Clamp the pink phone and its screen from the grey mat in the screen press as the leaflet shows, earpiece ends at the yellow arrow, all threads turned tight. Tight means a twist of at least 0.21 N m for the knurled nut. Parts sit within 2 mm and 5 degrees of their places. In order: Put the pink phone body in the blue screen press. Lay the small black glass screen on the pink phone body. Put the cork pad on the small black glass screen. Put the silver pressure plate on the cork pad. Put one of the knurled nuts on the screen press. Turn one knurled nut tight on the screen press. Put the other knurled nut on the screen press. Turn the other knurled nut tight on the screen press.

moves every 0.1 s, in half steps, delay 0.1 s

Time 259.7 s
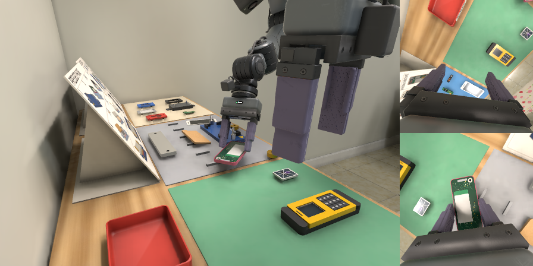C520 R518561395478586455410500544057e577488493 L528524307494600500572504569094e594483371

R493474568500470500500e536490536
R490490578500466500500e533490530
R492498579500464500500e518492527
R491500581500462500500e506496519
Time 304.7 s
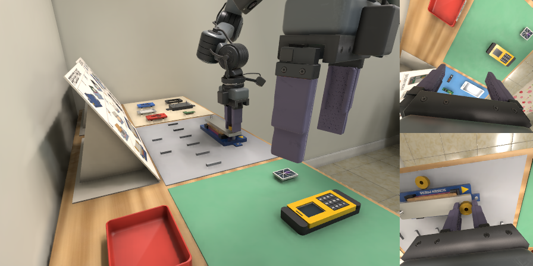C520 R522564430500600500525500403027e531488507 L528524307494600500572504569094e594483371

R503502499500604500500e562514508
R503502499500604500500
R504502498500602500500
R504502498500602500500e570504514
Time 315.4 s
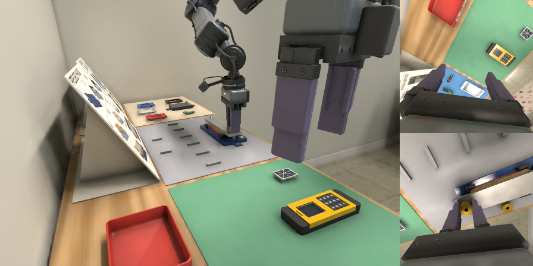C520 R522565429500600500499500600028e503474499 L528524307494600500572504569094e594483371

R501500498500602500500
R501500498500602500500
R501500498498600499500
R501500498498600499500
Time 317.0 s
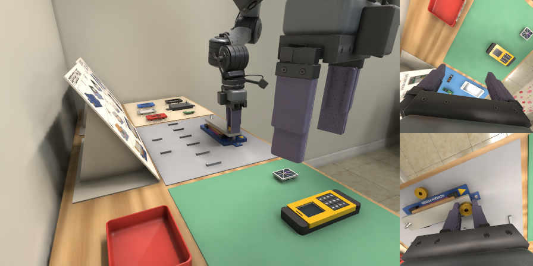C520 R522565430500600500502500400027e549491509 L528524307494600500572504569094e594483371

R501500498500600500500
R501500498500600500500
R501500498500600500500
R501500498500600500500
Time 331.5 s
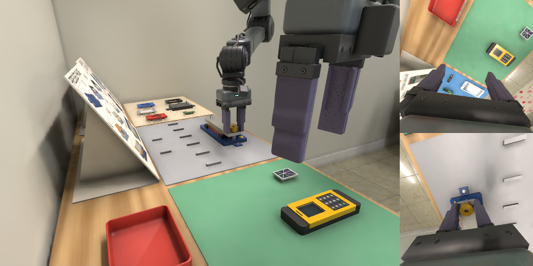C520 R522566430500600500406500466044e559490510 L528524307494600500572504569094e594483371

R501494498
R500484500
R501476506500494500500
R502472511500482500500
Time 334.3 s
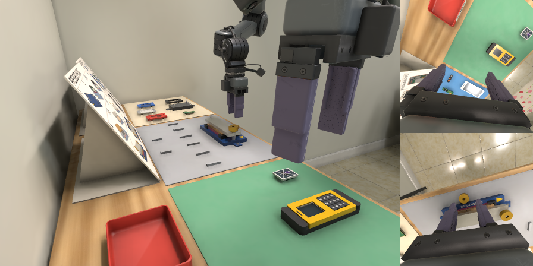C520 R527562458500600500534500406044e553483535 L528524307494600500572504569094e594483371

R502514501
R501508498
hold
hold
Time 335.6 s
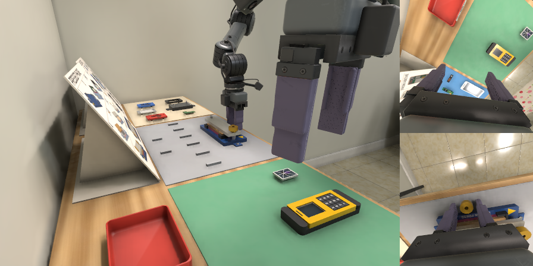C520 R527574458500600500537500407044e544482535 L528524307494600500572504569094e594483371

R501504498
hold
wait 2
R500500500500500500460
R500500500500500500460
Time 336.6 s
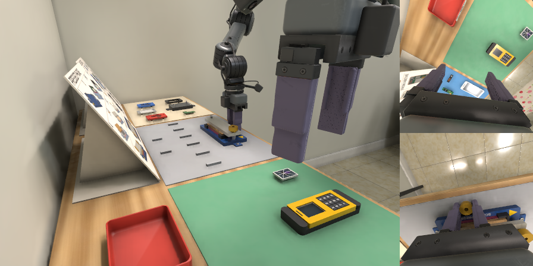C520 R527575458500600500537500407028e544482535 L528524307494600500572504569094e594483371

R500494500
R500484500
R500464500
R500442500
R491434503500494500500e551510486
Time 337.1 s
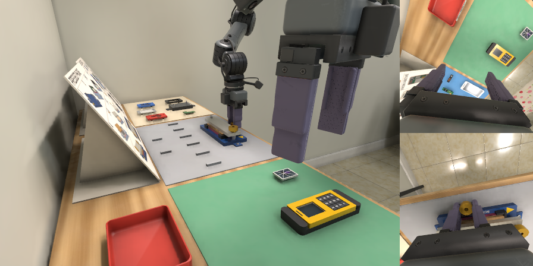C520 R527568458500600500537500407028e550482535 L528524307494600500572504569094e594483371

R476440508500486500500
R459456518502478501500e555520451
R450478524503470499500e545520448
R444492525503466499500e525516452
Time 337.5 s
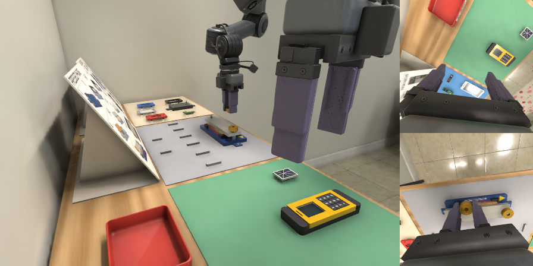C520 R520557461500600499549499413028e560486527 L528524307494600500572504569094e594483371

R445500523500468500500e506512466
R451508522500472500500e490506486
R463514519502478501500e481500506
R473516511502484501500e478494519
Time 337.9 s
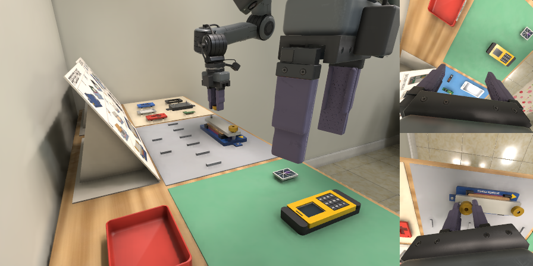C520 R509558466501600500567500426028e559487523 L528524307494600500572504569094e594483371

R488516504e481494521
R497510501
R502504501
R502502501
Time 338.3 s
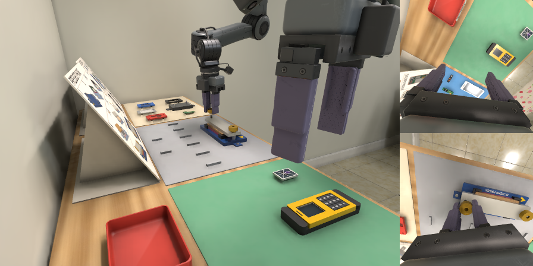C520 R507561467500600501571500430028e556486526 L528524307494600500572504569094e594483371

hold
hold
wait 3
R500502500
R497504501498500499500
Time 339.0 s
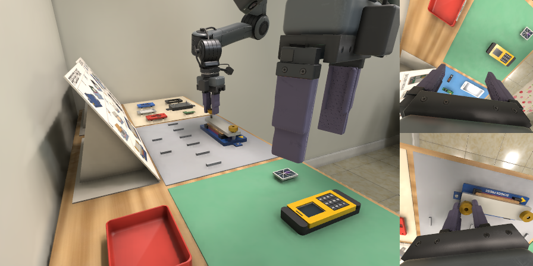C520 R507561467500600501571500430028e556486527 L528524307494600500572504569094e594483371

R499506502
R499506502
R500506500
R500506500
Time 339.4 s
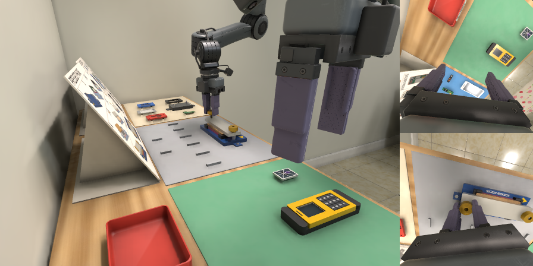C520 R506562468501600500571499430028e555486528 L528524307494600500572504569094e594483371

hold
hold
hold
R500502500
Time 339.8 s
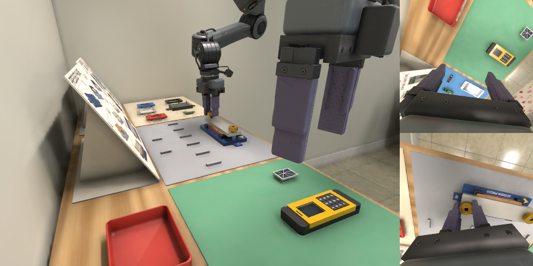C520 R506563468501600500571499430028e555485529 L528524307494600500572504569094e594483371

R500506500
R500506500
R500504500499506502500
R501502498499540502500
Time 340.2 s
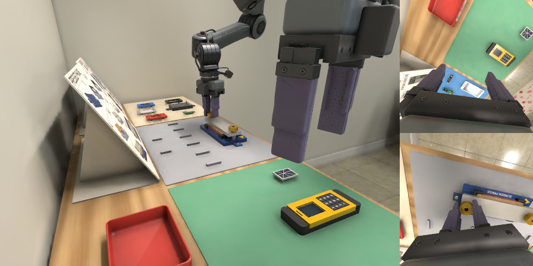C520 R506564468500600500570500428028e554485530 L528524307494600500572504569094e594483371

R501502498500576500500
R501502498500590500500
R501502498500594500500
R503502499501594498500
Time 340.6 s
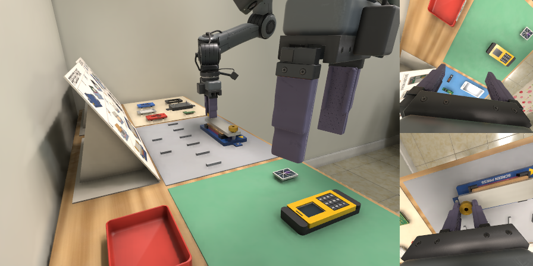C520 R506564468499600500513500401028e566486524 L528524307494600500572504569094e594483371

R504502498499594497500
R504502498498594499500
R502502497500594500500
R502500497500596500500
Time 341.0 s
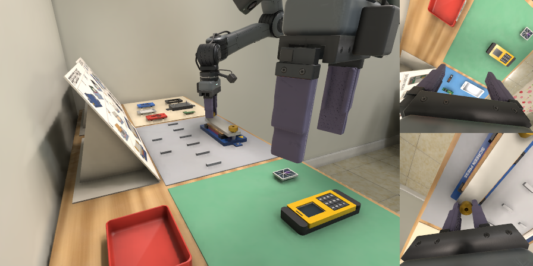C520 R506564468500600500452500412027e573486519 L528524307494600500572504569094e594483371

R502500497500596500500
R502500497500594500500
R502500497500594500500e512498489
R502500497500594500500
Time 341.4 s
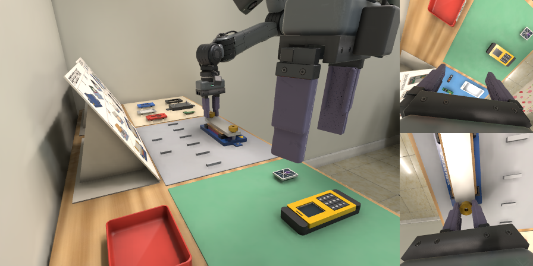C520 R506564468500600500403500475027e580486515 L528524307494600500572504569094e594483371

R502502497500586500512
R502502497500552500500
R502502497500508500500
R502502497500456500500
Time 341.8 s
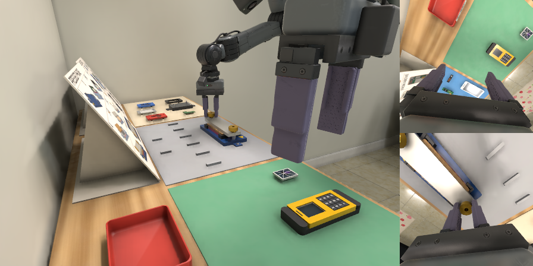C520 R506564468500600500401500514027e581485513 L528524307494600500572504569094e594483371

R502502497500412500500
R500500500500396500500
R499498502500394500500
R499500502500394500500e472504517
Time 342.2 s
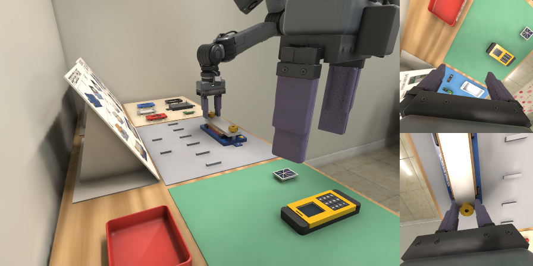C520 R507564467500600500418500442039e578486518 L528524307494600500572504569094e594483371

R500500500498394499500
R497500501498394499500
R500500500500396500500e458502520
R500500500500396500500
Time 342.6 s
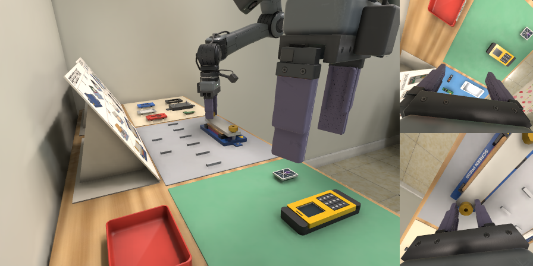C520 R507564467500600500487500401039e570486522 L528524307494600500572504569094e594483371

R498500499500394500500
R500502500501394498500
R500500500501396498500e428492531
R498500499498396499500
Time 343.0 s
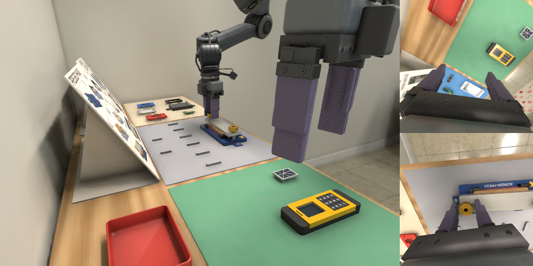C520 R507564467500600500556500417039e560486527 L528524307494600500572504569094e594483371

R499500502498396499500
R502500501501396498500
R501502498500396500500
R498502499498394499500
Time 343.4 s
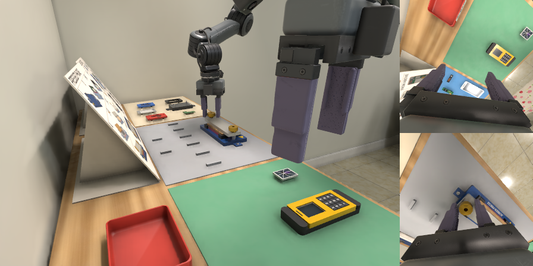C520 R507564467500600500600500495039e538480537 L528524307494600500572504569094e594483371

R499500502500394500500
R500498500500396500500
R501500498500396500500
R500500500500394500500e454478503
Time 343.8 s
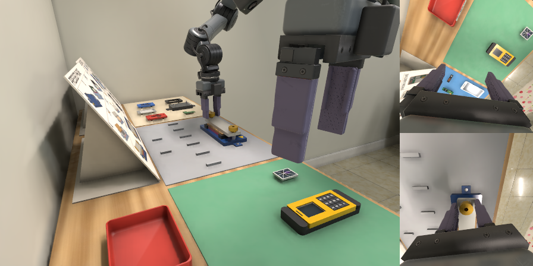C520 R506564467499600500572500570039e524474539 L528524307494600500572504569094e594483371

R500500500499394497500
R500500500499394497500
R497500501500394500500
R500500500500396500500
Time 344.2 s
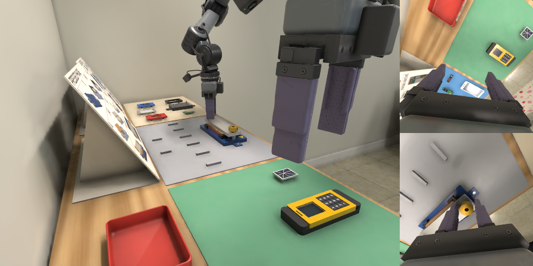C520 R506565467500600500498500600039e514469539 L528524307494600500572504569094e594483371

R502500501500394500500
R500498500498394499500
R500498500498394499500
R500500500500394500500
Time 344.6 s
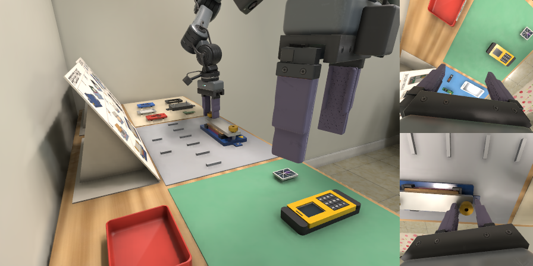C520 R506564467500600500432500574039e508465538 L528524307494600500572504569094e594483371

R500500500500402500461
R500500500500438500500
R500500500500476500500
hold
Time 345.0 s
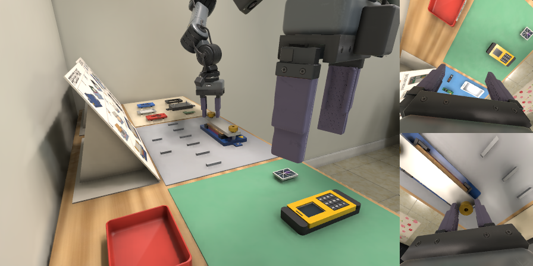C520 R507564467500600500403500523039e503462536 L528524307494600500572504569094e594483371

hold
hold
hold
hold
R500500500500546500500e517510507
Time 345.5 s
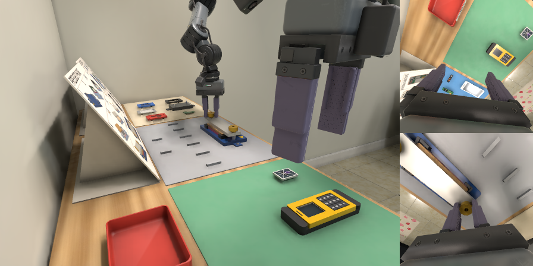C520 R506564467500600500403500523028e503462536 L528524307494600500572504569094e594483371

R501500498500592500500
R501500498500606500500
R500500500500608500500
R500500500500608500500
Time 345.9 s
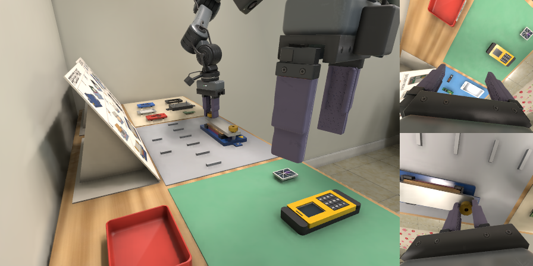C520 R507564467500600500446500584028e509466538 L528524307494600500572504569094e594483371

R498500499500606500500
R498500499500606500500
R498500499500606500500e543524505
R500500500500608500500
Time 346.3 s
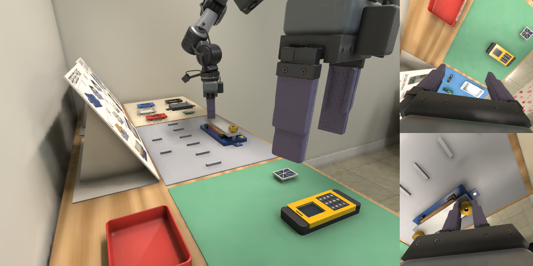C520 R507565467501600500525500597028e517470539 L528524307494600500572504569094e594483371

R500500500502608501500
R500500500500606500500
R501500498500606500500
R501500498500606500500
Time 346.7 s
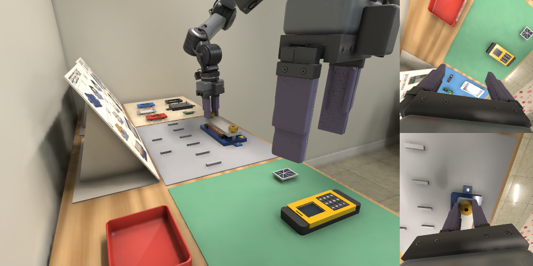C520 R506565467500600500588500547028e528476539 L528524307494600500572504569094e594483371

R501500498500606500500e565528486
R501500498500606500500
R501500498500606500500
R501500498500606500500
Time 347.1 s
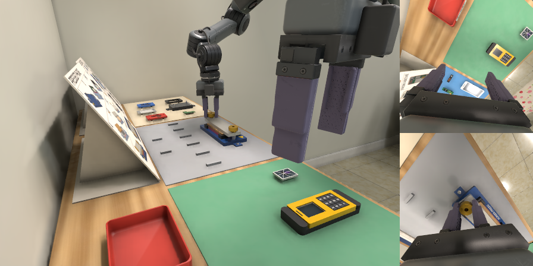C520 R506565467500600500597500477028e539480536 L528524307494600500572504569094e594483371

R501500498500608500500
R501500498500606500500
R501500498500606500500
R501500498500606500500
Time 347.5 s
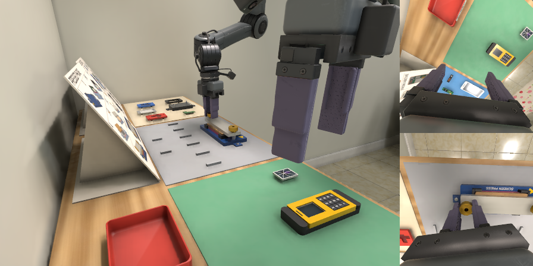C520 R506565468500600500539500408028e560486527 L528524307494600500572504569094e594483371

R502500497500606500500
R502500497500606500500
R502500497498606499500
R501500496498606499500
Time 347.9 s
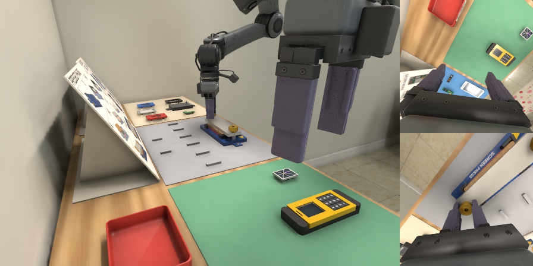C520 R506565468500600500458500409027e573486520 L528524307494600500572504569094e594483371

R501500496500606500500
R501500496500606500500
R501500496500606500500
R501500496500606500500e514500483
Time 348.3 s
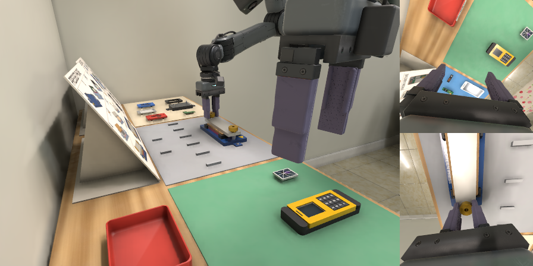C520 R506565468500600500405500469027e579486516 L528524307494600500572504569094e594483371

R501500496500600500512
R501500496500560500500
R501500496500508500500
R501500496500452500500
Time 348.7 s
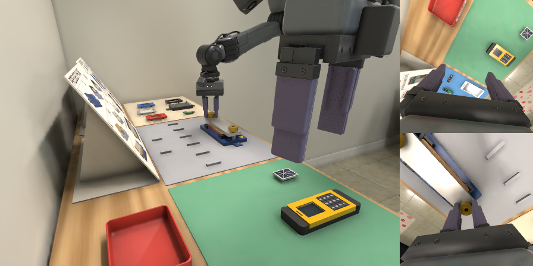C520 R506565468500600500401500514027e581486513 L528524307494600500572504569094e594483371

R501500496500412500500
R501500496500396500500
R501500496500392500500e474502521
R501500496500392500500
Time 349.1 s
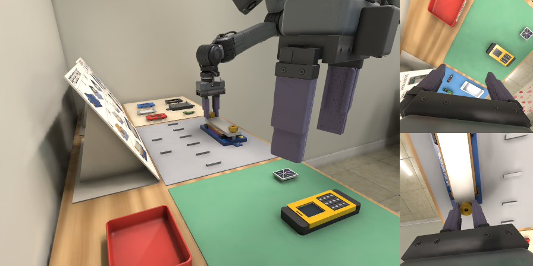C520 R507565467500600500418500443039e577486518 L528524307494600500572504569094e594483371

R499500502500394500500
R498500503498394499500e463504519
R499500502498394499500
R497500501500396500500
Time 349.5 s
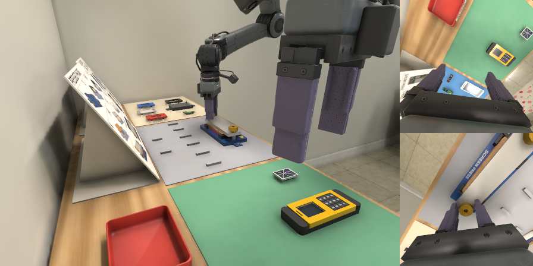C520 R506565467500600499487499401039e568486523 L528524307494600500572504569094e594483371

R500500500500396500500
R500500500500394500500
R498500499501394498500
R500500500501396498500
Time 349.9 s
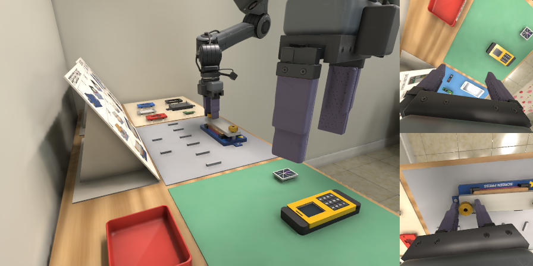C520 R506565467500600500564500424039e554485530 L528524307494600500572504569094e594483371

R500500500498396499500
R501502503498396499500
R499500502500396500500
R499500497500396500500
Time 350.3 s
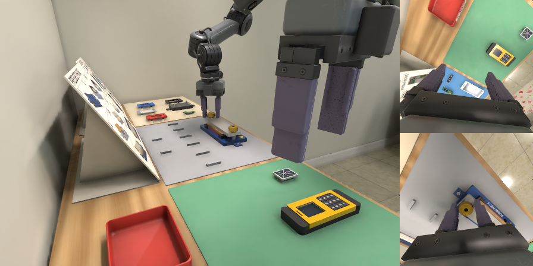C520 R506565467500600500600500495039e537479537 L528524307494600500572504569094e594483371

R501500498501394498500
R500500500501394498500
R499500502498396499500
R500500500498396499500
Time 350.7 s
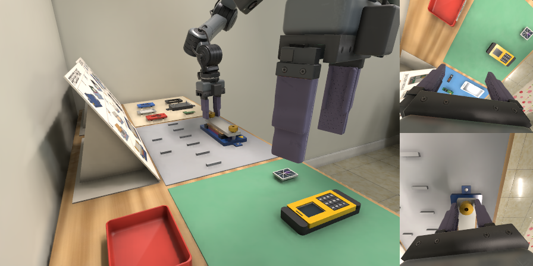C520 R506565467500600500572500569039e523474539 L528524307494600500572504569094e594483371

R500500500500394500500
R500500500500394500500
R500498500498394499500
R500498500498394499500
